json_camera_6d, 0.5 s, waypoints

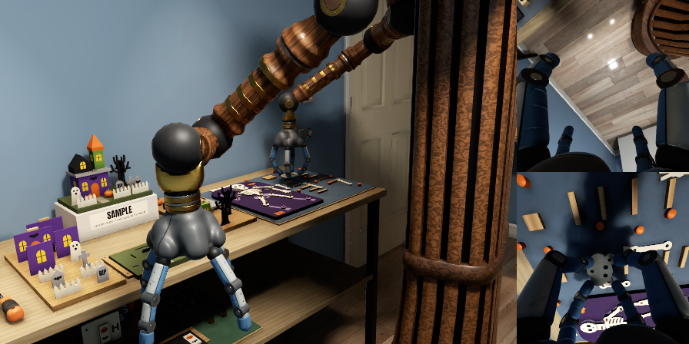R 132 -3 1925, 4 97 26, -20 26 -94, 55, tips 0 -36 178, 40 -1 178, 0 39 178, -39 -1 179. L -117 233 818, 4 97 26, 53 -24 81, 195, tips 0 110 179, 110 0 179, 0 -110 179, -110 0 179. Base. Camera 559, -4 -97 -26
{"right": {"position": [0.132, -0.003, 1.925], "rotation": [0.979, 0.013, -0.206, -0.202, 0.262, -0.944], "gripper": 0.055, "thumb": [0.000, -0.036, 0.178], "index": [0.040, -0.001, 0.178], "middle": [0.000, 0.039, 0.178], "ring": [-0.039, -0.001, 0.179]}, "left": {"position": [-0.117, 0.233, 0.818], "rotation": [-0.845, -0.100, 0.525, 0.532, -0.240, 0.812], "gripper": 0.195, "thumb": [0.000, 0.110, 0.179], "index": [0.110, 0.000, 0.179], "middle": [0.000, -0.110, 0.179], "ring": [-0.110, 0.000, 0.179]}, "base": [0.000, 0.000, 0.000]}

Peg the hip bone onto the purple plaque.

{"right": {"position": [0.043, 0.028, 1.765], "rotation": [0.996, -0.025, -0.081, -0.071, 0.257, -0.964], "gripper": 0.040, "thumb": [0.000, -0.032, 0.176], "index": [0.030, 0.000, 0.175], "middle": [0.000, 0.029, 0.175], "ring": [-0.029, 0.000, 0.175]}, "left": {"position": [-0.117, 0.234, 0.818], "rotation": [-0.845, -0.101, 0.525, 0.532, -0.241, 0.812], "gripper": 0.195, "thumb": [0.000, 0.110, 0.179], "index": [0.110, 0.000, 0.179], "middle": [0.000, -0.110, 0.179], "ring": [-0.110, 0.000, 0.179]}, "base": [0.000, 0.000, 0.000]}
